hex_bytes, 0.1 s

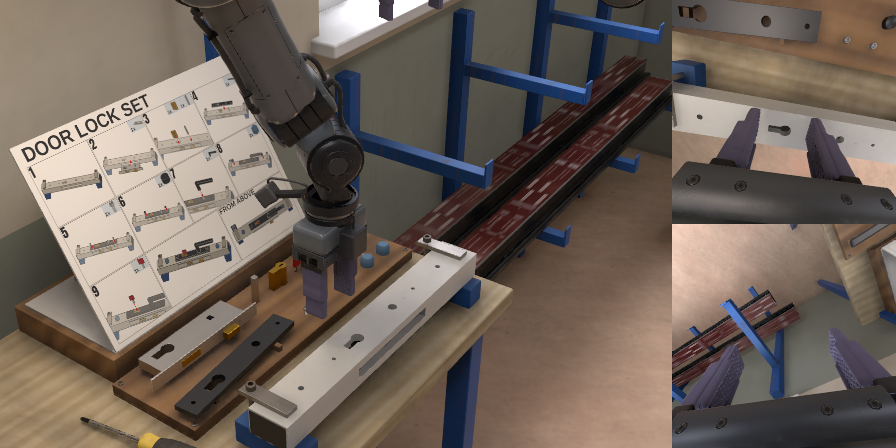R 124 494 1521, 0 100 0, -83 0 -55, 94. L -10 706 985, 0 100 0, 58 0 81, 52. Base. Camera 1719, 0 52 86, 100 0 0

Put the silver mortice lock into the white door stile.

8008008008008008000009147B4867800800800996800800800
